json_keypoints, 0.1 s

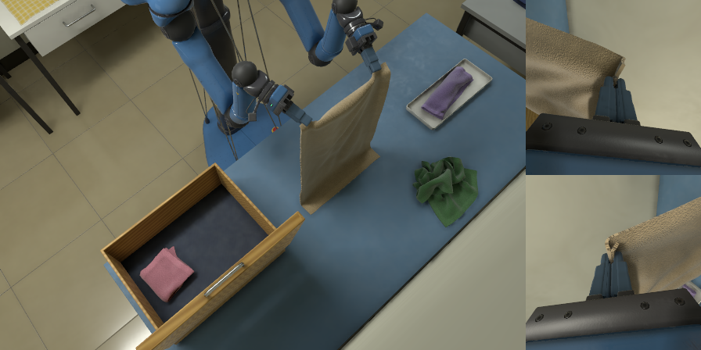R 630 -148 1316, 90 26 -35, -36 0 -93, 5. L 630 134 1316, 90 -26 -34, 36 0 93, 4. Base. Camera 1138 -634 2425, -37 23 -90, 64 77 -7
{"right": {"points": [521.7, -178.4, 1357.5, 634.3, -147.6, 1327.0, 625.5, -147.7, 1304.2]}, "left": {"points": [521.8, 165.5, 1356.9, 634.3, 134.3, 1326.9, 625.8, 134.4, 1304.5]}, "base": [0.0, 0.0, 0.000]}

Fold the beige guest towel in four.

{"right": {"points": [521.5, -178.4, 1357.7, 634.1, -147.7, 1327.1, 625.3, -147.8, 1304.5]}, "left": {"points": [521.5, 165.5, 1357.2, 633.3, 134.4, 1325.2, 626.2, 134.5, 1306.5]}, "base": [0.1, 0.0, 0.000]}
